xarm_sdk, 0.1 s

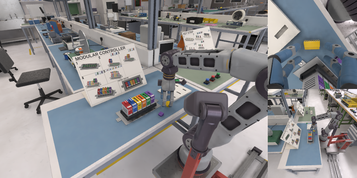R 538 10 33, 0 0 -100, -77 63 0, 54, tips 18 -35 147, 18 35 146, -18 35 146, -18 -35 146. Base. Camera 137 493 520, 69 -46 -55, -57 -82 -4
arm.set_servo_cartesian([538.5, 10.0, 32.7, 179.9, -0.2, -129.3])
arm.set_gripper_position(365)
arm.move_thumb(18.2, -35.0, 146.7)
arm.move_index(18.4, 35.2, 146.3)
arm.move_middle(-18.4, 35.4, 146.4)
arm.move_ring(-18.4, -35.5, 146.3)
base.move(0.0, 0.0, 0.0)

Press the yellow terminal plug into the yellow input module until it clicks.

arm.set_servo_cartesian([538.5, 10.0, 19.7, 179.9, -0.3, -129.3])
arm.set_gripper_position(367)
arm.move_thumb(18.2, -34.3, 146.7)
arm.move_index(18.4, 34.7, 146.4)
arm.move_middle(-18.4, 35.0, 146.4)
arm.move_ring(-18.4, -35.1, 146.4)
base.move(0.0, 0.1, 0.0)
